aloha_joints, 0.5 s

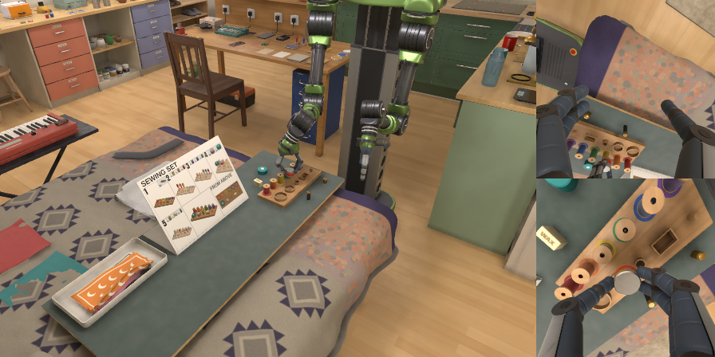R joints -22 19 90 -32 -90 -123, 585 -72 99, -5 4 -100, -76 64 6, 29, tips 0 -23 145, 12 23 146, -12 23 147. L joints -2 5 122 -14 -89 -162, 517 231 177, 1 0 -100, 94 34 1, 100, tips 0 59 146, 12 -58 146, -12 -58 146. Torso joints 535. Base. Camera 1828 671 1042, -68 -47 -56, -56 83 -1
[-0.039, 0.088, 2.130, -0.243, -1.546, -2.834, 0.79, 0.000, 0.059, 0.146, 0.012, -0.058, 0.146, -0.012, -0.058, 0.146, -0.382, 0.333, 1.566, -0.552, -1.564, -2.148, 0.23, 0.000, -0.023, 0.145, 0.012, 0.023, 0.146, -0.012, 0.023, 0.147, 0.535, 0.000, 0.000, 0.000]

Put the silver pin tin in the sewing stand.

[-0.038, 0.087, 2.131, -0.242, -1.547, -2.834, 0.79, 0.000, 0.059, 0.146, 0.012, -0.058, 0.147, -0.012, -0.058, 0.147, -0.393, 0.427, 1.369, -0.558, -1.478, -2.081, 0.11, 0.000, -0.018, 0.144, 0.012, 0.020, 0.145, -0.012, 0.020, 0.146, 0.535, 0.000, 0.000, 0.000]
